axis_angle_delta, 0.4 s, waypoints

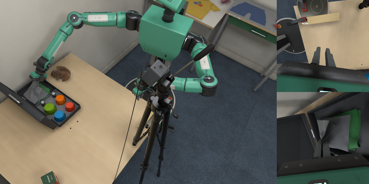R 718 -700 99, 59 -17 -79, -76 21 -62, 3. L 505 39 222, 0 -1 -100, 91 -42 0, 16. Base. Camera 1294 264 1418, -56 -17 -81, -43 90 11

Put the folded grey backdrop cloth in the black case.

right position: -1.9 0.5 -1.4; rotation: -0.01 -0.99 0.10 0.7; gripper: 0.1
left position: 0.0 0.0 0.0
base: 0.0 0.0 0.0
